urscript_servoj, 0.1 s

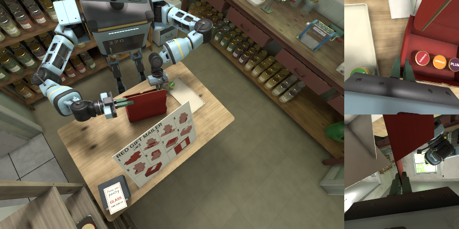R joints 101 39 -62 78 -33 57 -69, 603 -94 257, 4 99 -11, -100 4 -2, 5. L joints 130 31 -109 121 -117 73 -87, 503 100 62, 50 -2 -87, -5 -100 -1, 9. Torso joints 414. Base. Camera 988 -118 950, -34 24 -91, 38 92 10
servoj([1.7624, 0.6890, -1.0904, 1.3626, -0.5730, 0.9973, -1.2068]) # right
rq_move(242) # right
servoj([2.2615, 0.5360, -1.9074, 2.1055, -2.0413, 1.2803, -1.5138]) # left
rq_move(235) # left
set_torso([0.414])
set_base([0.000, 0.000, 0.0000])

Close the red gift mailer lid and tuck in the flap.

servoj([1.7587, 0.6929, -1.0896, 1.3706, -0.5732, 0.9938, -1.2068]) # right
rq_move(237) # right
servoj([2.2621, 0.5350, -1.9078, 2.1058, -2.0413, 1.2811, -1.5155]) # left
rq_move(254) # left
